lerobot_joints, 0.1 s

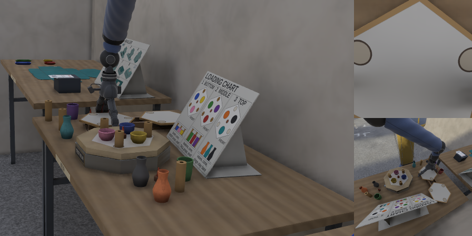R joints 86 21 -117 100 -63 -8 82, 684 -37 19, 0 0 -100, 6 100 0, 152, tips 0 -119 157, 15 118 160, -15 117 161. Torso joints 767. Base. Camera 152 -1707 507, 44 86 -25, 90 -43 7
{"j1.pos": 86.2, "j2.pos": 20.8, "j3.pos": -117.1, "j4.pos": 99.8, "j5.pos": -62.7, "j6.pos": -8.4, "j7.pos": 81.5, "grip.pos": 100, "thumb_x.pos": 0.0, "thumb_y.pos": -118.8, "thumb_z.pos": 156.7, "index_x.pos": 15.2, "index_y.pos": 117.8, "index_z.pos": 160.4, "middle_x.pos": -15.2, "middle_y.pos": 117.0, "middle_z.pos": 160.9, "t1.pos": 767.3, "forward.pos": 0.0, "left.pos": 0.0, "turn_left.pos": 0.0}

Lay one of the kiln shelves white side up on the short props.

{"j1.pos": 86.3, "j2.pos": 20.8, "j3.pos": -117.1, "j4.pos": 100.0, "j5.pos": -62.8, "j6.pos": -8.5, "j7.pos": 81.7, "grip.pos": 100, "thumb_x.pos": 0.0, "thumb_y.pos": -105.8, "thumb_z.pos": 168.2, "index_x.pos": 15.2, "index_y.pos": 104.8, "index_z.pos": 169.3, "middle_x.pos": -15.2, "middle_y.pos": 106.1, "middle_z.pos": 168.3, "t1.pos": 767.3, "forward.pos": 0.0, "left.pos": 0.0, "turn_left.pos": 0.0}
